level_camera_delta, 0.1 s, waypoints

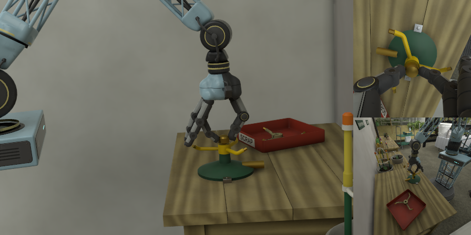R 104 355 1330, 1 100 0, -100 1 -9, 24, tips 0 -25 175, 30 103 174, 0 22 177, -30 97 176. Camera 466, -2 22 98, 100 8 0

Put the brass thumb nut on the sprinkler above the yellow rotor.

R500499498500498501487t500499500i500499500m500500501r500500500
